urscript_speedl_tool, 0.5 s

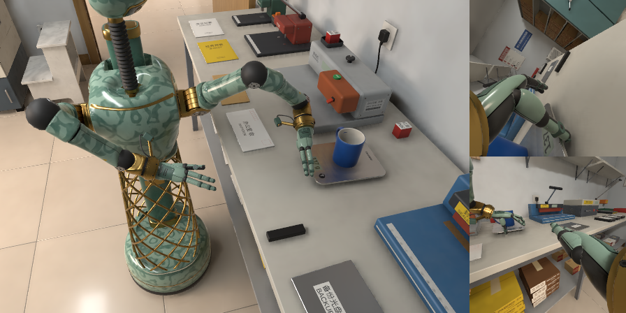R -108 719 694, 59 65 48, 74 -20 -65, 25, tips 47 87 63, 23 121 81, 4 128 85. L 211 743 752, 15 90 -41, 4 41 91, 81, tips 11 12 103, 17 -88 105, 3 -90 105. Camera 775, 0 68 73, 100 0 0

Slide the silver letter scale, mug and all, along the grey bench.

speedl(in_tool([0.000, 0.001, 0.001, 0.00, 0.00, 0.00]), a=5) # right
rq_move(176) # right
set_thumb([0.000, 0.000, 0.000]) # right
set_index([0.000, 0.000, 0.000]) # right
set_middle([0.000, 0.000, 0.000]) # right
speedl(in_tool([-0.026, -0.017, -0.031, -0.03, 0.03, -0.04]), a=5) # left
rq_move(0) # left
set_thumb([0.001, -0.002, 0.002]) # left
set_index([0.000, 0.000, 0.000]) # left
set_middle([0.000, 0.000, 0.000]) # left
